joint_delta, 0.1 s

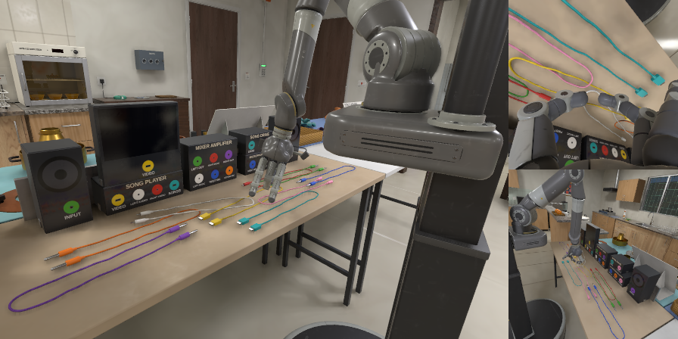R joints 39 43 17 140 14 -9 -145, 402 -87 72, 17 11 -98, -33 94 5, 16, tips 0 -21 158, 30 125 157, 0 18 160, -30 125 157. Torso joints 868. Base. Camera -7 718 437, 47 -82 -32, -86 -51 4

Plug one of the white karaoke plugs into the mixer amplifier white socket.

R517539514493538465457499t500500500i500500500m500500500r500500500 B500500500
